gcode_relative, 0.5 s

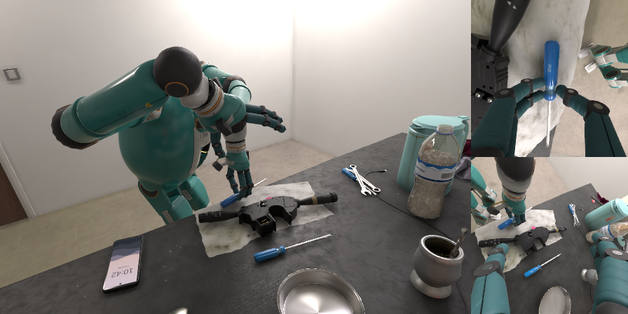R 442 -446 280, 26 66 -71, 88 13 45, 126, tips 0 -75 146, 12 74 147, -12 74 147. L 359 -290 32, 1 -4 -100, -78 63 -3, 16, tips 0 19 145, 12 -14 147, -12 -15 147. Camera 582 -973 493, -28 86 -42, 96 28 -8

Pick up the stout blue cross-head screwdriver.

T1 G91 G1 X-0.2 Y2.9 Z0.3
T1 M100 (thumb) 0.0 1.9 0.0
T1 M100 (index) 0.0 -1.9 0.0
T1 M100 (middle) 0.0 -1.9 0.0
T2 G91 G1 X7.9 Y6.3 Z9.2 A1.2 B0.7 C0.1 S1.7
